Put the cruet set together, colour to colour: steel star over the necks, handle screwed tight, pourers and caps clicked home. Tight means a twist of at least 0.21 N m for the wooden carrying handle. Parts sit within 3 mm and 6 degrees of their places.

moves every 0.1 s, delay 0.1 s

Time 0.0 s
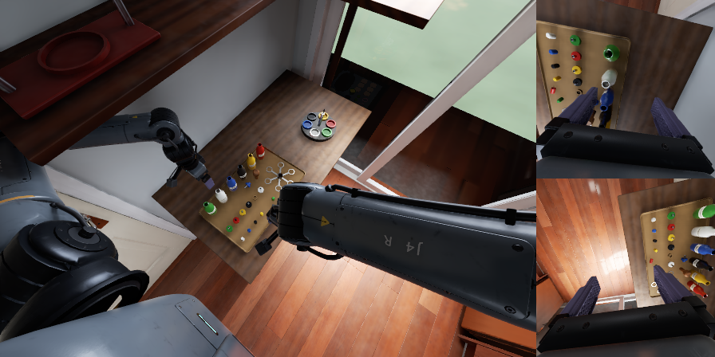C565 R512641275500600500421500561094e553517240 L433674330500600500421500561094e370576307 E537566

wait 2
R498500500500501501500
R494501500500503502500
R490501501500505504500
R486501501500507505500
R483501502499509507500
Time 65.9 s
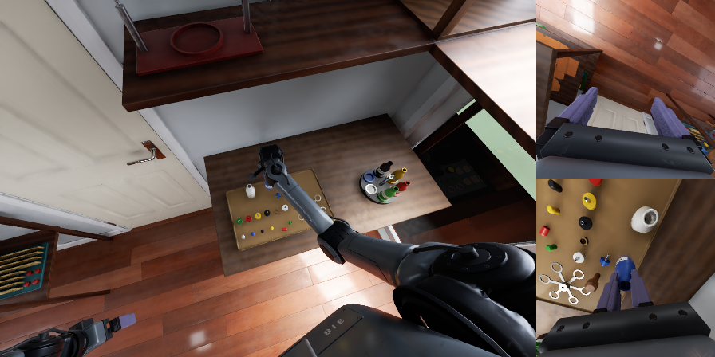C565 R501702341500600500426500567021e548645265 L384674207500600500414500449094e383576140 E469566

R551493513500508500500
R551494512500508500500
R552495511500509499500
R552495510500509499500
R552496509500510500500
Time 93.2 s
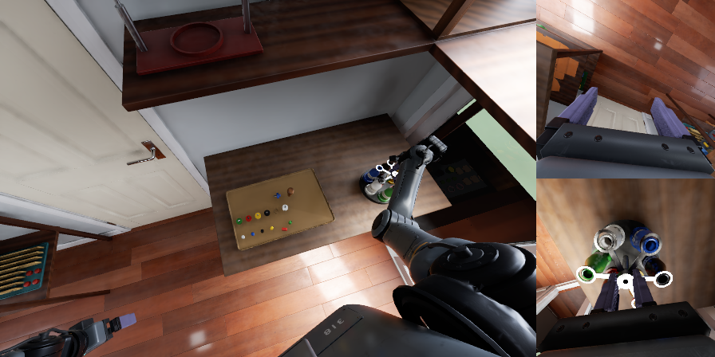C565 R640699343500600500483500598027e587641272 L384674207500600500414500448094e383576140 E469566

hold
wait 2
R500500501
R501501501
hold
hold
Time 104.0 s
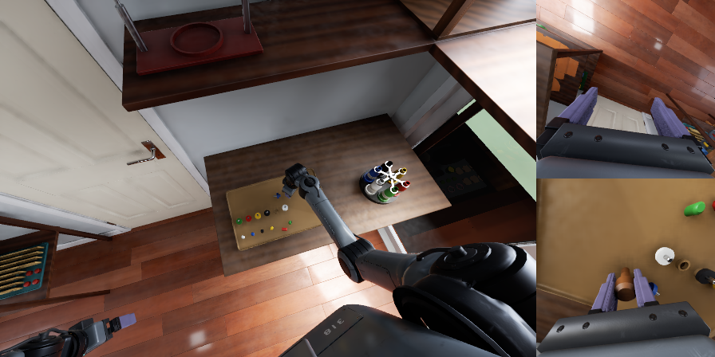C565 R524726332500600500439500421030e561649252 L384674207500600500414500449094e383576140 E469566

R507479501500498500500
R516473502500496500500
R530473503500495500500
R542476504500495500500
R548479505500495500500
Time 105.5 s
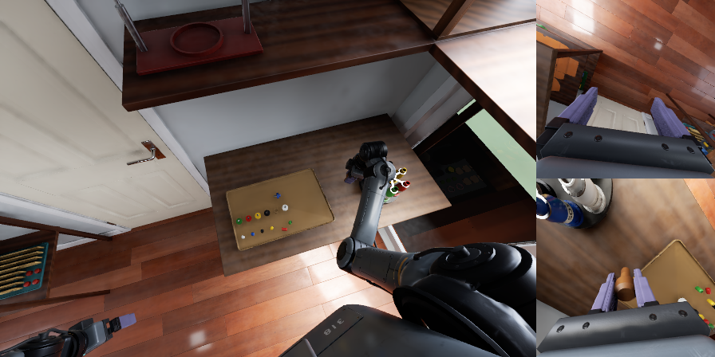C565 R589695338499600500466500406030e560649254 L384674207500600500414500449094e383576140 E469566

R550485506500493499500
R551486506500493499500
R551486506500493500500
R550486505500494500500
R550487505500494499500
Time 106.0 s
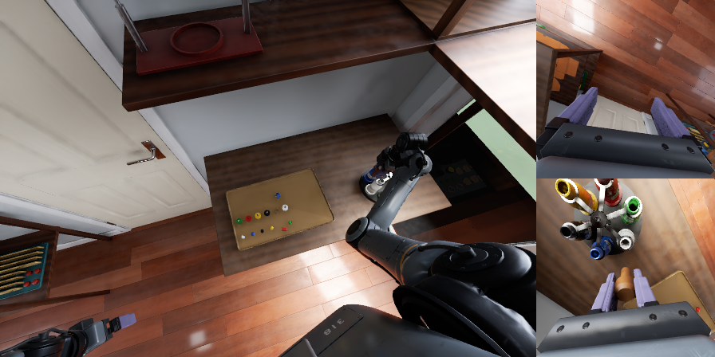C565 R617687341499600500479500402030e569645268 L384674207500600500414500449094e383576140 E469566

R548491505500494499500
R544495505500495499500
R532503503500496500500
R519511501500497500500
R508513501
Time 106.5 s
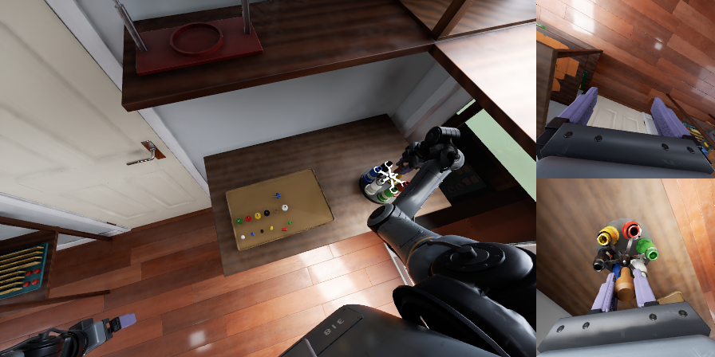C565 R639685343499600500489499401030e584639276 L384674207500600500414500449094e382576140 E469566

R502509501
R499505500
R499503499
hold
hold
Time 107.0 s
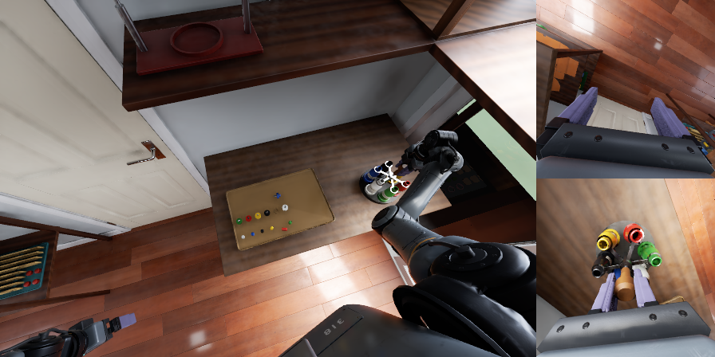C565 R640688343500600500489500401030e587639275 L384674207500600500414500449094e383576140 E469566

R500500501
hold
R500500500
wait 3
R500502500
R500503499
R500504499
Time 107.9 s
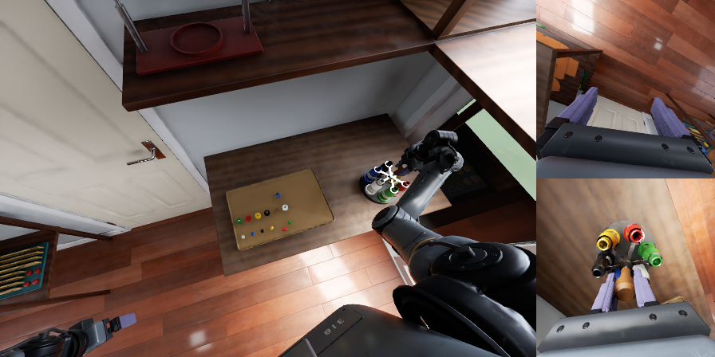C565 R640689343499600500489500401030e588639274 L384674207500600500414500449094e383576140 E469566

R500505500
R500506500
R500506500
R500504500
R500500500
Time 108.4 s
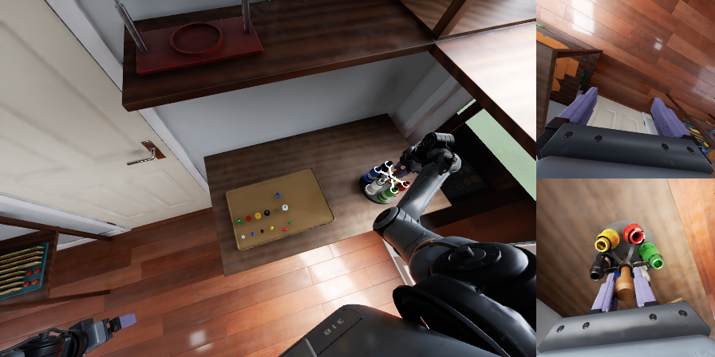C565 R641692343500600500489500401030e588639273 L384674207500600500414500449094e383576140 E469566

hold
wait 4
R500500500500522500500
R500500501500544500500
R500500501500552500500
R500500501500552500500
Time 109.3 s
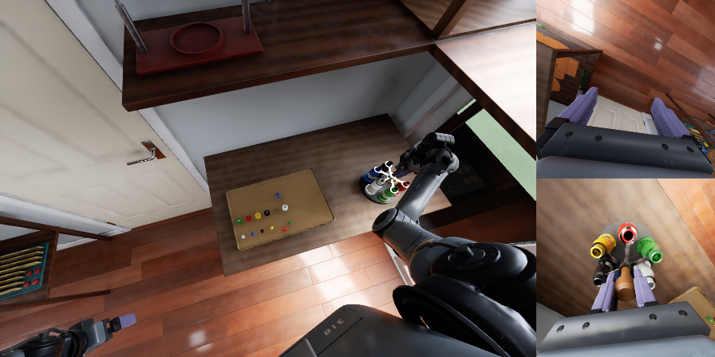C565 R641692343500600500458500409030e588640272 L384674207500600500414500449094e383576140 E469566

R500500501500553500500
R500500501500553500500
R500500501500553500500
R500500501499553500500
R500500501499553500500
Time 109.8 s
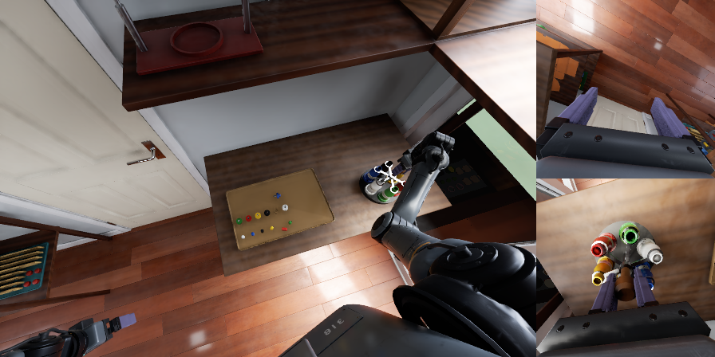C565 R640692343500600500401500487030e587641270 L384674207500600500414500449094e383576140 E469566

R500500501500553500500
R501500501500553500500
R501500501500553500500
R501499501500553500500
R501499501500553500500
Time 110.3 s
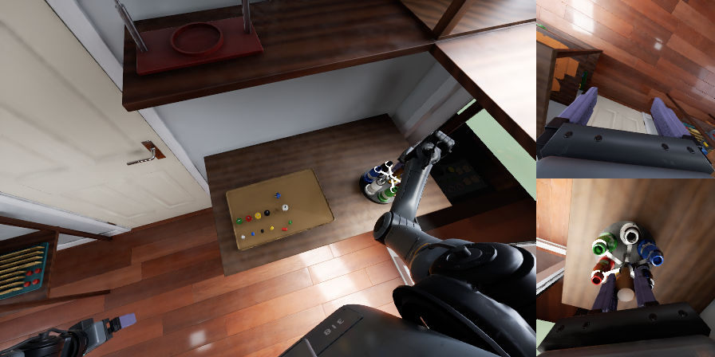C565 R640692343500600500436500577030e588641271 L384674207500600500414500449094e383576140 E469566

R501499501500552500500
R501499501500553500500
R501499501500553500500
R501499500499552500500
R501499500499552500500
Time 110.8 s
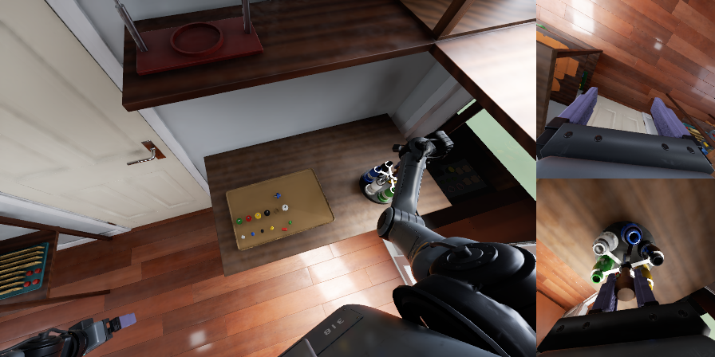C565 R640692343500600500531500595030e590638274 L384674207500600500414500449094e383576140 E469566

R501499500500553500500
R501499500500553500500
R501499500500553500500e502495507
R501499500500552500500e501500500
R500499500500552500500e501500499
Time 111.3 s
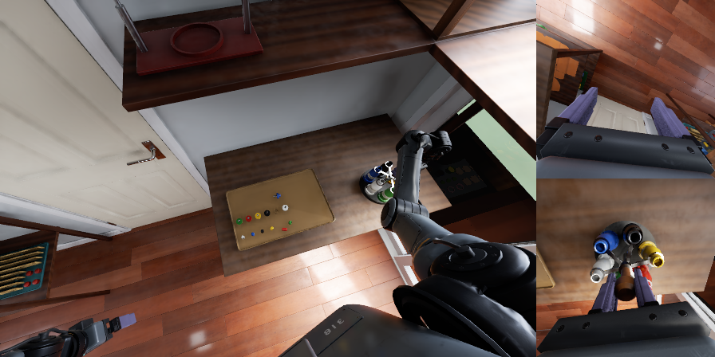C565 R640692343500600500597500525030e592635280 L384674207500600500414500449094e383576140 E469566

R500499500500552500500e501500498
R500499500500553500500e501500499
R500499500500553500500e501500499
R500499500500552500500e501498502
R500499500500552500500e502496505
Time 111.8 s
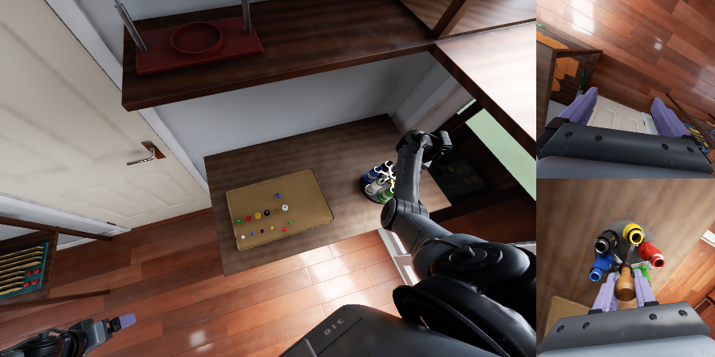C565 R640692343500600500573500432030e592635280 L384674207500600500414500449094e383576140 E469566

R500499500500549500500e502497504
R500499500500531500500
hold
hold
R500500500500500500500
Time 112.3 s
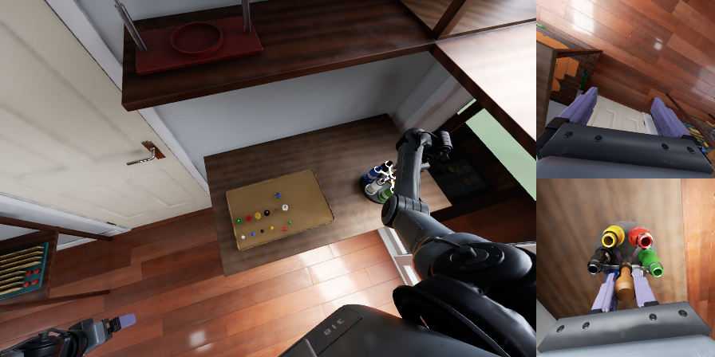C565 R641692343500600500515500401030e592634282 L384674207500600500414500449094e383576140 E469566

hold
hold
hold
R500500500500500500511
hold
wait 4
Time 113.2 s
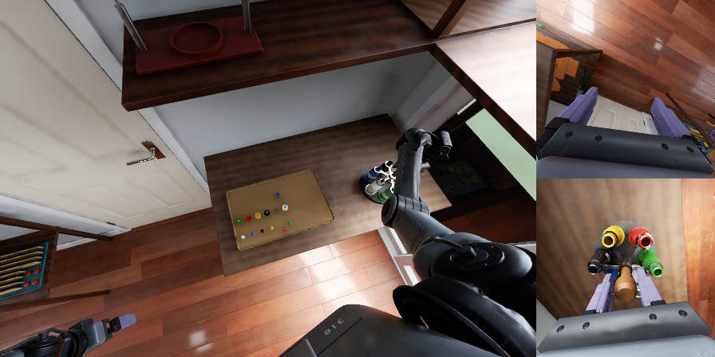C565 R641692343500600500515500401041e592634282 L384674207500600500414500449094e383576140 E469566

R500500500500498500500
R500500500500482500500
R500499500500462500500
R500499500500451500500
R500499500500448500500
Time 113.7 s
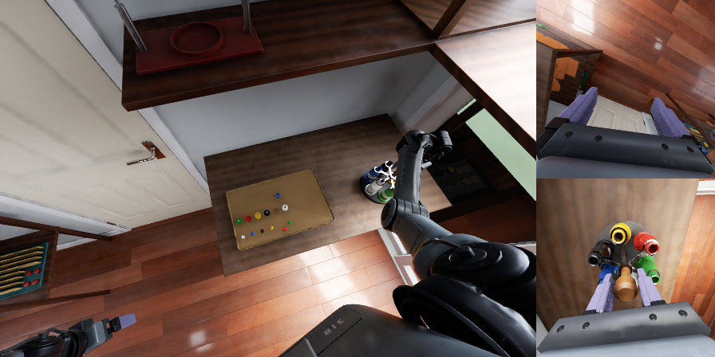C565 R641691343500600500551500414041e592635280 L384674207500600500414500449094e383576140 E469566

R499500500500448500500
R500500499500449500500
R500500500501449500500
R500500500501449501500
R500500500500449501500
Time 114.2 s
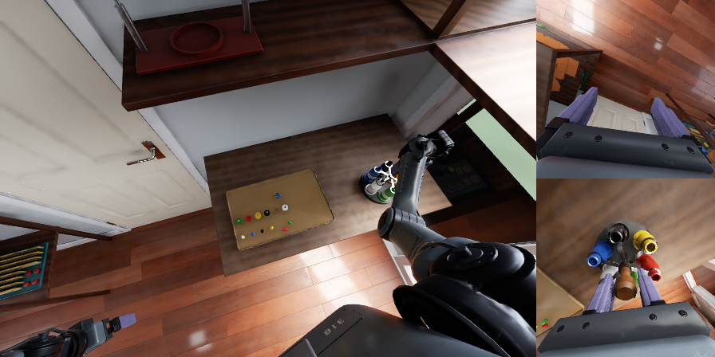C565 R641691343500600500600500495041e590639274 L384674207500600500414500449094e383576140 E469566

R500500500500449500500
R500500500501449500500
R500500500501448500500
R500500500500448500500
R500500500500449500500
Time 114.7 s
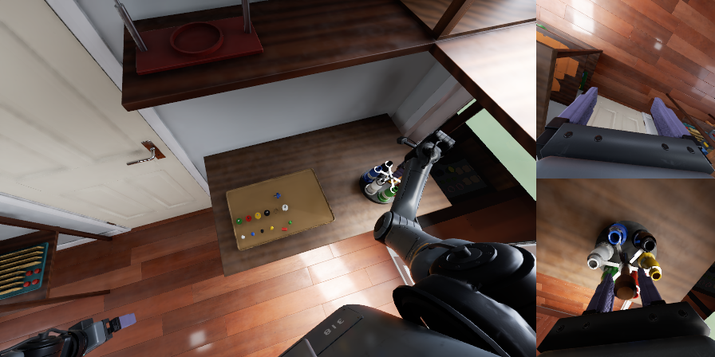C565 R640691343500600500559500581041e588641271 L384674207500600500414500449094e383576140 E469566

R500500500500449500500
R500500500500448500500
R500500500500449501500
R500500501500449501500
R500500500500449500500
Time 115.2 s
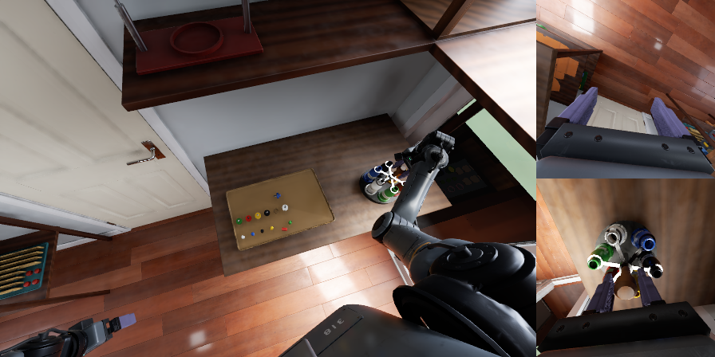C565 R641691343500600499465500594041e587641270 L384674207500600500414500449094e383576140 E469566

R500500500501448500500
R500500500500448500500
R500500500500449500500e504495508
R500500500500449501500
R500500500500449501500
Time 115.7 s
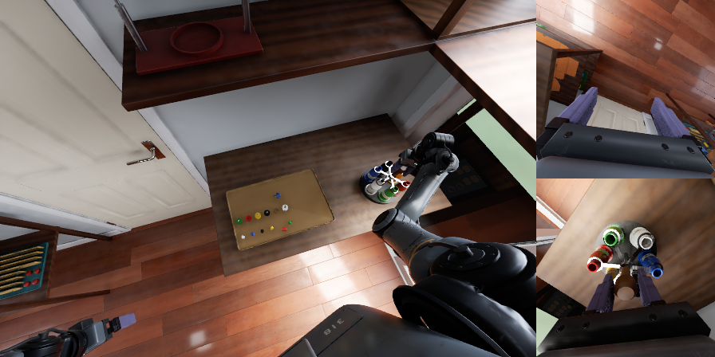C565 R641691343500600500403500523041e588640273 L384674207500600500414500449094e383576140 E469566

R500500500500449500500
R500500500500448500500
R500500500500448500500
R500500500500449500500
R500500500500449500500
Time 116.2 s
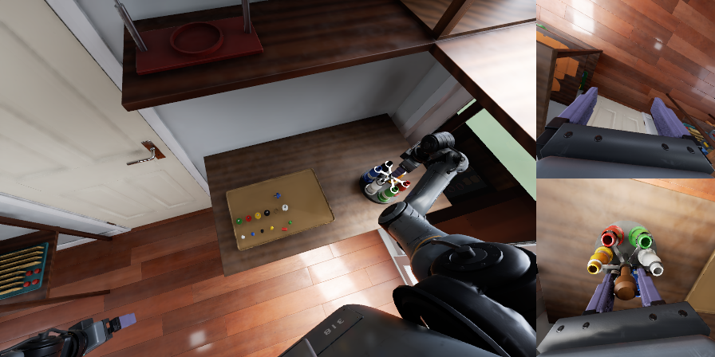C565 R640692343500600500427500431041e592637276 L384674207500600500414500449094e383576140 E469566

R500500500500448501500e504497503
R500499500500448501500e499500501
R499500500500449500500e499500500
R500500500500449500500e501500500
R500500500500450500500e500500500
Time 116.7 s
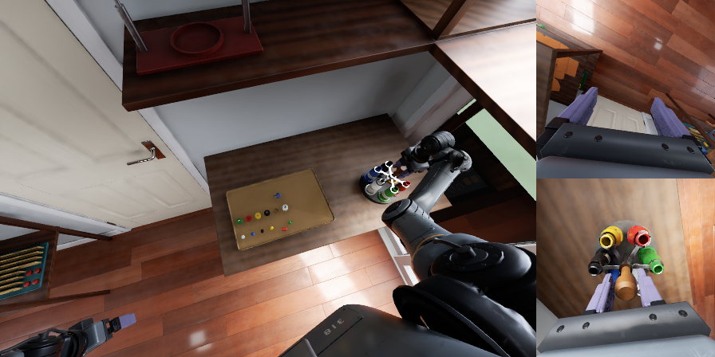C565 R640691343500600500517500401041e594635278 L384674207500600500414500449094e383576140 E469566

R500500500500466500500
R500500500500486500500
hold
hold
R500500500500501500460
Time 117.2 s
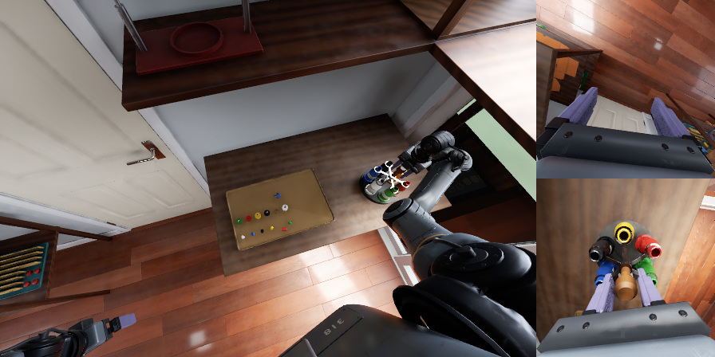C565 R640691343500600499555500417041e594635278 L384674207500600500414500449094e383576140 E469566

hold
hold
hold
hold
hold
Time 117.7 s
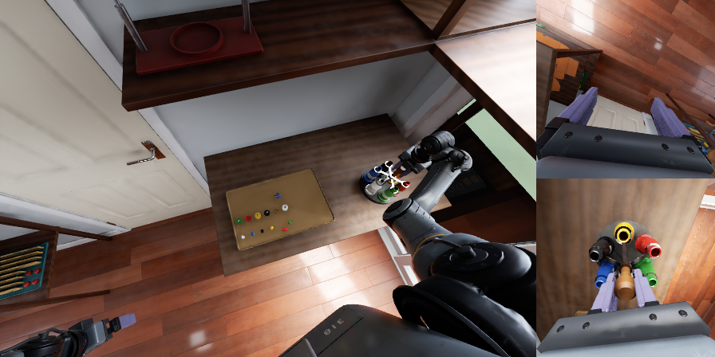C565 R641691343500600499554500416031e594635278 L384674207500600500414500449094e383576140 E469566

R500500500500508500500
R500500500500528500500
R500500500500545500500
R500500500500551500500
R500500500500552500500
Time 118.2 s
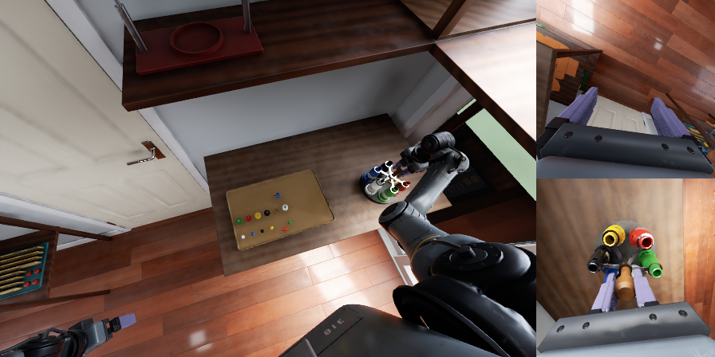C565 R641691343500600500509500400031e592637277 L384674207500600500414500448094e383576140 E469566

R500500500500552500500
R500500501500551500500
R500500501500551500500
R500500501500552500500
R500500501500552500500
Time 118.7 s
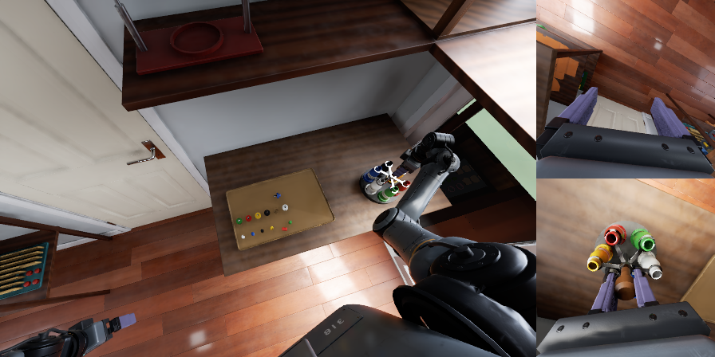C565 R640691343500600500422500437031e588640273 L384674207500600500414500449094e383576140 E469566

R500500501500551500500
R500500501500551500500
R500500501500552500500
R500500501500552500500
R501500501500551500500
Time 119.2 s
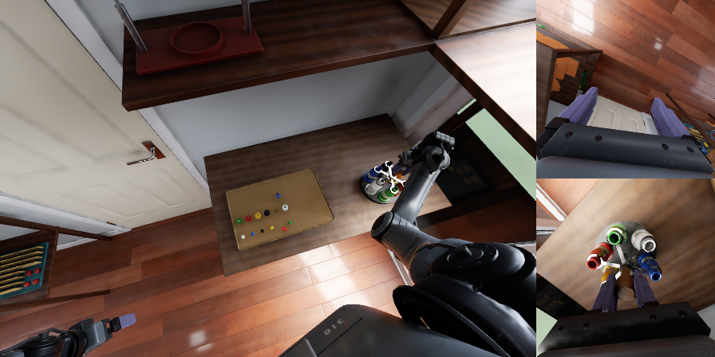C565 R640692343500600500405500531031e587641271 L384674207500600500414500449094e383576140 E469566

R501500501500551500500
R501500501500551500500
R501500501500551500500
R501500501500552500500
R501500501500552500500
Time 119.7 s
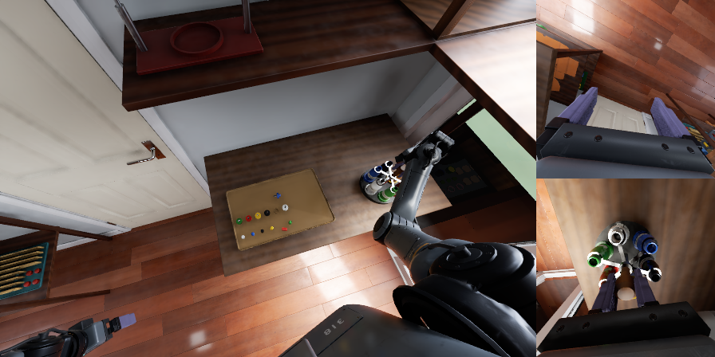C565 R640692343500600500473500596031e588641270 L384674207500600500414500449094e383576140 E469566

R501500500499551500500
R501499500499551500500
R501499500500552500500
R501499500500552500500
R501499500499551500500
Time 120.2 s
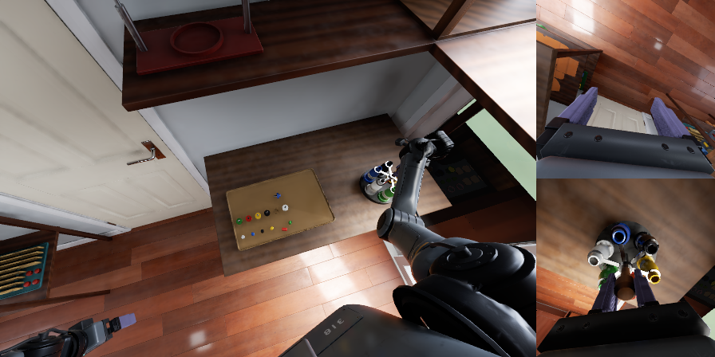C565 R640692343500600500566500576031e590639273 L384674207500600500414500449094e383576140 E469566

R501499500500552500500
R501499500500552500500
R500499500500551501500
R500499500500551500500e502496506
R500499500500552500500e500501499
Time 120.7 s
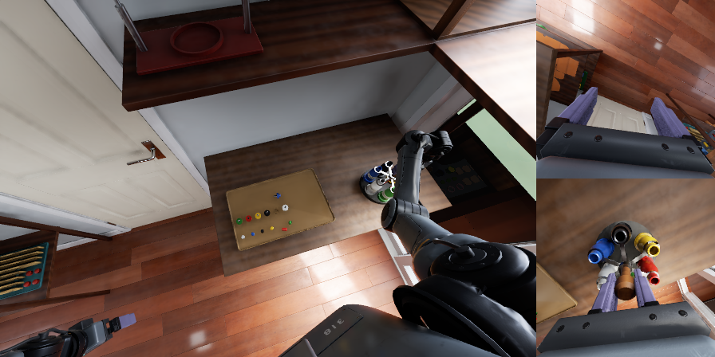C565 R640692343500600500599500487031e592635279 L384674208500600500414500449094e383576140 E469566

R500499500500552500500e500501499
R500499500500551500500e501500500
R500499500500551500500e501499502
R500499500500552500500
R500499500500544500500e502495506
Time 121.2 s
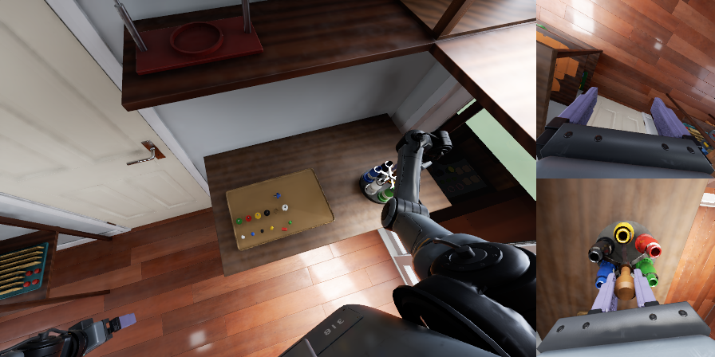C565 R640692343500600500544500410031e592635280 L384674207500600500414500448094e383576140 E469566

R500499500500523500500
R500499500500506500500
hold
R500499500500500500500
R500499500500500500510
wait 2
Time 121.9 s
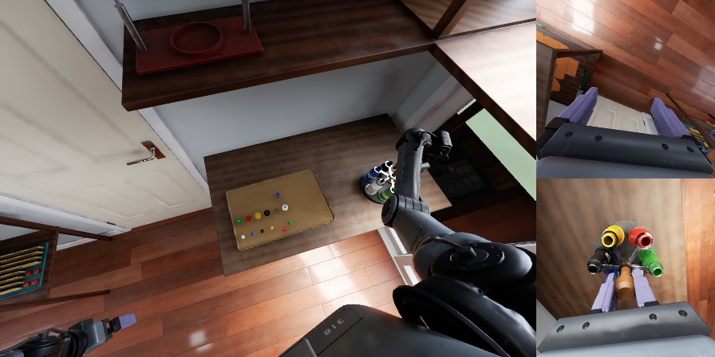C565 R641692343500600500515500401031e592633282 L384674207500600500414500449094e383576140 E469566

hold
hold
hold
R500500500500492500500
R500500500500472500500
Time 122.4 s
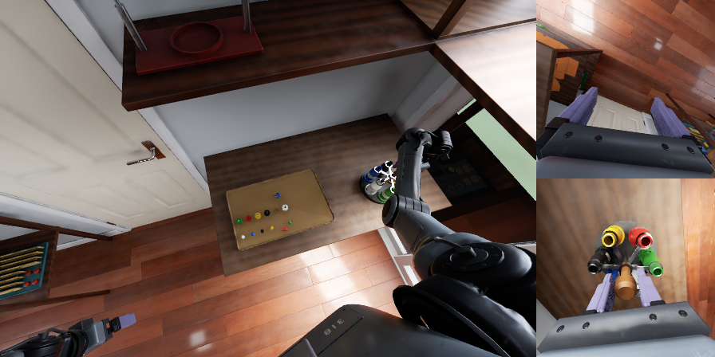C565 R641691343500600500516500401041e593633282 L384674207500600500414500449094e383576140 E469566

R500500500500455500500
R500501499500449500500
R500500500500448500500
R500500500500449500500
R500500500501449500500
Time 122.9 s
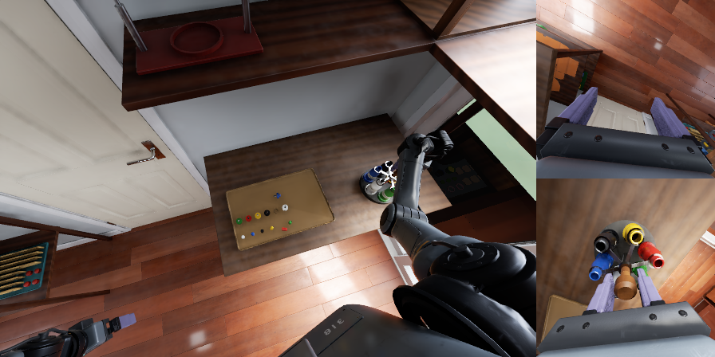C565 R641691343500600499586500449041e592637276 L384674207500600500414500448094e383576140 E469566

R500500500501448501500
R500500500500448500500
R500500501500449500500
R499500500500449500500
R500500500501449500500
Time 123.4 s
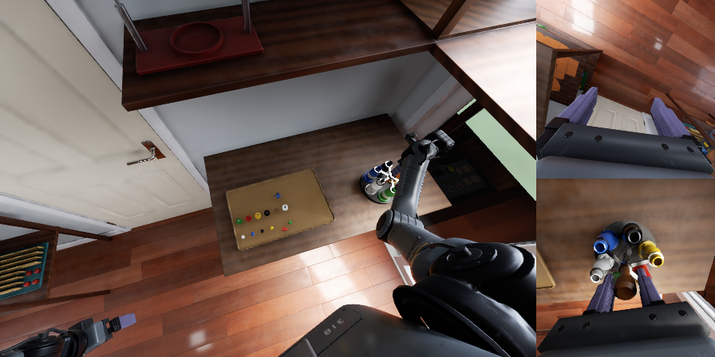C565 R640692343500600499590500543041e589640272 L384674207500600500414500449094e383576140 E469566

R500500500501449501500
R500500500500449501500
R500499500500448500500
R500500500500448500500
R500500500500449500500
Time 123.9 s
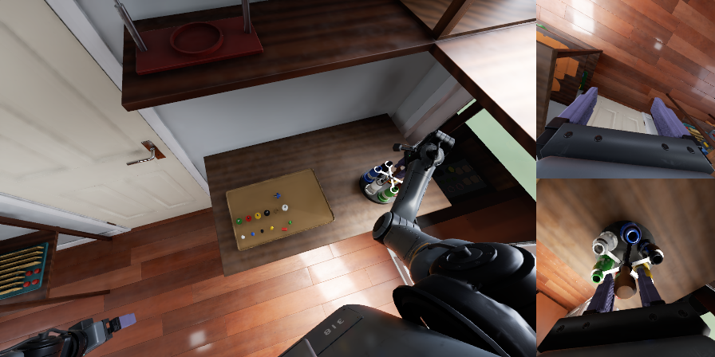C565 R640691343500600500513500599041e587641270 L384674207500600500414500449094e383576140 E469566

R500500500500449500500
R500500500500448501500
R500501500500448501500
R500500500501449500500
R500500500501449500500e503496506
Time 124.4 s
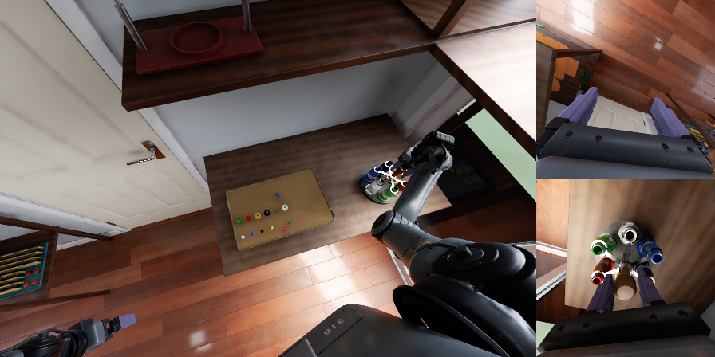C565 R641692343500600500425500566041e587641271 L384674207500600500414500449094e383576140 E469566

R500500500500449500500
R501499501500448500500
R500500500500448500500
R499500500500449500500
R500500500500449500500
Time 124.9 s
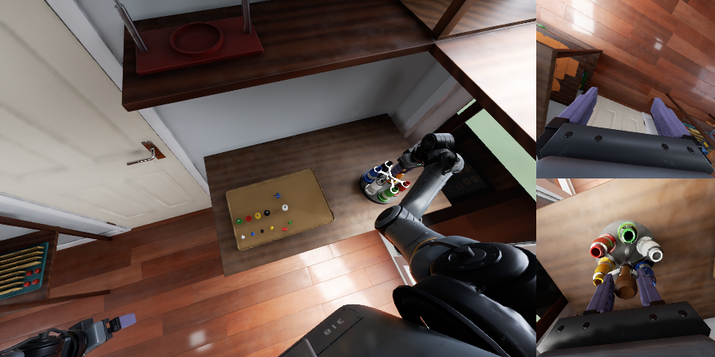C565 R640692343500600500404500474041e589639274 L384674207500600500414500449094e383576140 E469566

R500499500500449501500
R500500500500448501500
R500500500500448500500e508495505
R500500499500449500500e503499502
R500500500500449500500e500500500
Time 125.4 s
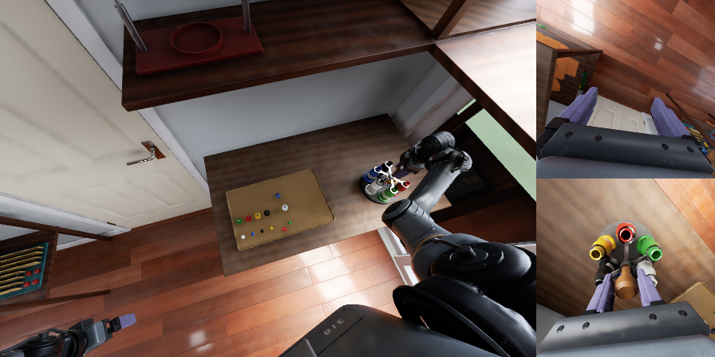C565 R641691343500600500469500405041e594635278 L384674207500600500414500449094e383576140 E469566

R500500500500449500500e499501499
R500500500500448500500e500500500
R500501500500456500500e500500500
R500500500500476500500
hold
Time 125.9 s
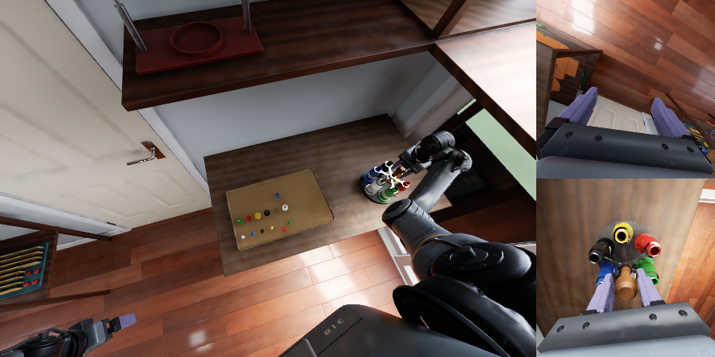C565 R641691343500600500553500415041e594635278 L384674207500600500414500449094e383576140 E469566

hold
hold
R500500500500500500460
hold
hold
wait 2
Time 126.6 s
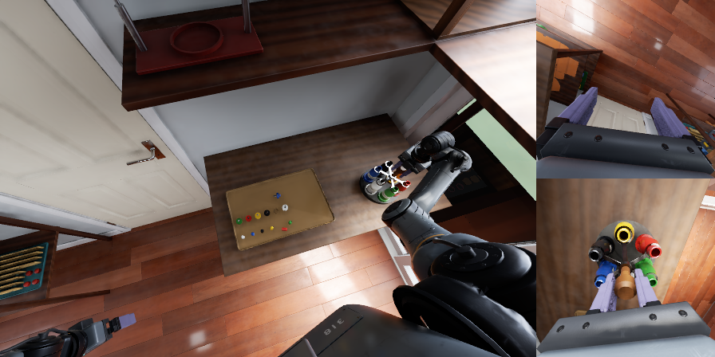C565 R640691343500600500555500417031e594635278 L384674207500600500414500449094e383576140 E469566

hold
R500500500500509500500
R500500500500529500500
R500500500500545500500
R500500500500551500500
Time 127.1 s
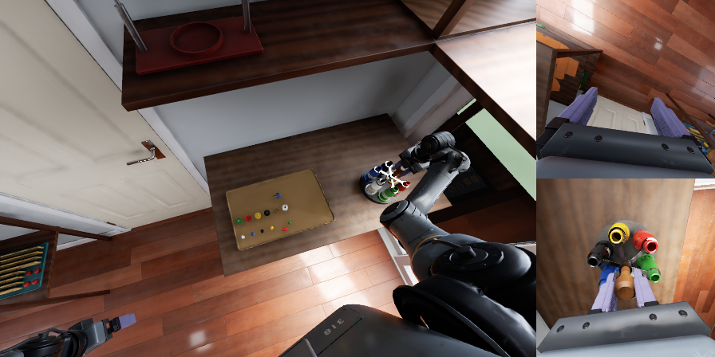C565 R640691343500600500529500404031e593636277 L384674207500600500414500449094e383576140 E469566

R500500500500552500500
R500500500500552500500
R500500500500551500500
R500500500500551500500
R500500500500552500500
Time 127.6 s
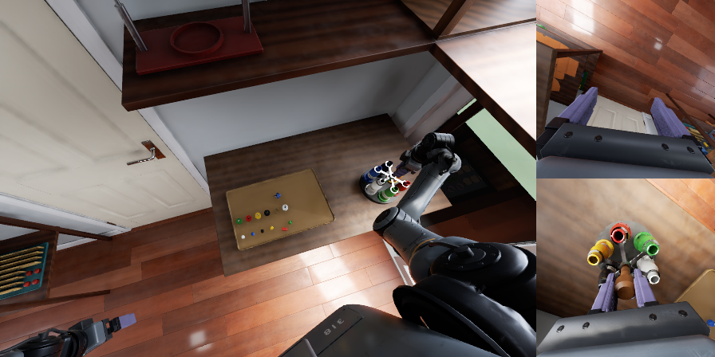C565 R640691343500600500436500423031e588640273 L384674207500600500414500449094e383576140 E469566

R500499500500552500500
R500499501500551500500
R500499501500551500500
R500499500500551500500
R501499500500552500500
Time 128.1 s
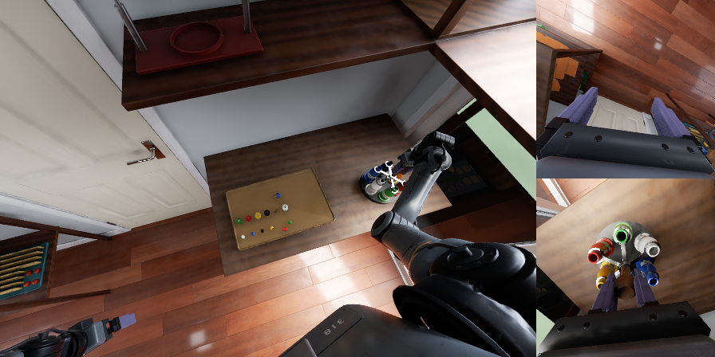C565 R640691343500600500401500511031e587641271 L384674207500600500414500449094e383576140 E469566

R501499500500552500500
R500499501500552500500
R500499501499551500500
R500499500499551500500
R501499500500552500500
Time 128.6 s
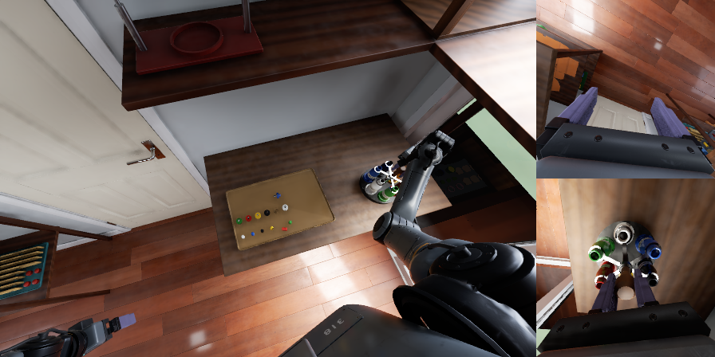C565 R640692343500600500454500589031e587641270 L384674207500600500414500449094e383576140 E469566

R501499500500552500500
R501499500500551500500
R500499500499551500500
R500499500499552500500
R500499500500552500500
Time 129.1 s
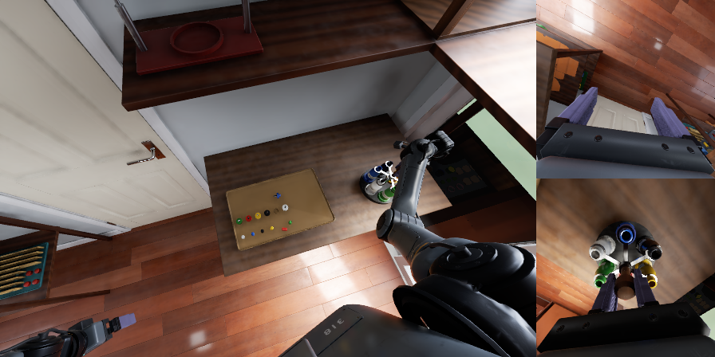C565 R640692343500600500549500587031e589639273 L384674207500600500414500449094e383576140 E469566

R501499500500551500500
R501499500499551500500
R500499500500552500500
R500499500500552500500e503493510
R500499500500551500500e502496505
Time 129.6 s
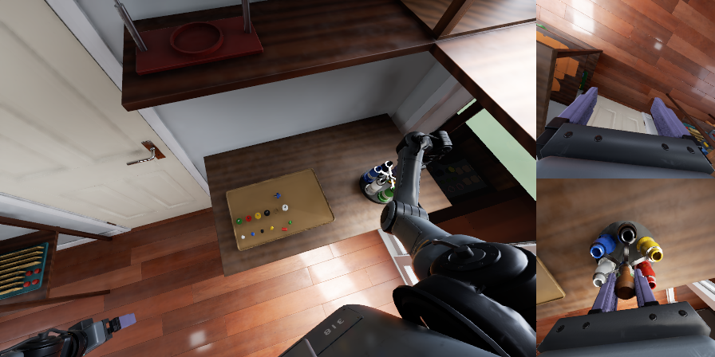C565 R640692343500600500600500506031e592636278 L384674207500600500414500449094e383576140 E469566

R500499500500551500500e501499500
R500499500500552500500e501500499
R500499500500552500500e501500500
R500499500500552500500e502498502
R500499500500552500500e502496506
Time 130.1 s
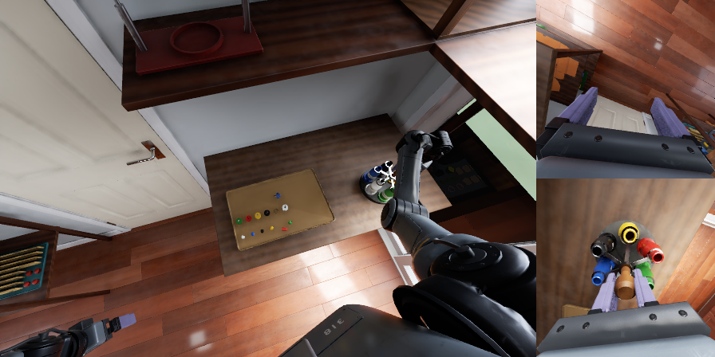C565 R640692343500600500561500420031e592635280 L384674207500600500414500448094e383576140 E469566

R500499500500543500500e502495506
R500499500500523500500
hold
R500498500500501500500
hold
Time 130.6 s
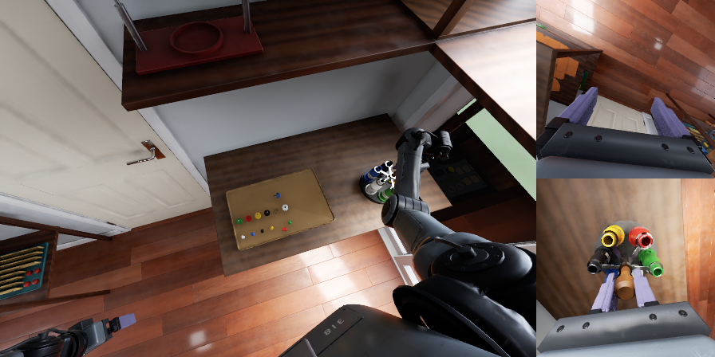C565 R640692343500600500515500401031e592633282 L384674207500600500414500449094e383576140 E469566

hold
R500498500500499500510
hold
hold
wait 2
R500501500
